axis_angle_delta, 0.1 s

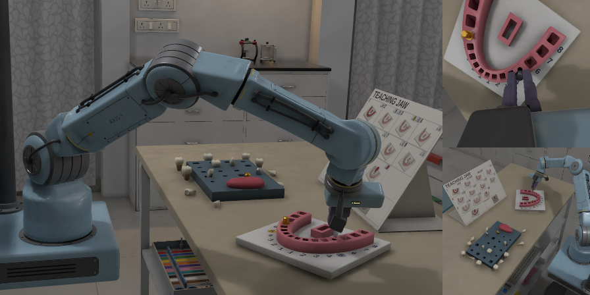R 575 -303 86, 11 46 -88, 97 -25 -1, 11. Base. Camera 41 -1372 494, 26 94 -23, 96 -26 3

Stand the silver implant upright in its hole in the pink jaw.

position: -0.1 0.1 -0.2; rotation: 0.55 -0.83 0.00 0.5; gripper: 0.8
base: 0.0 0.0 0.0
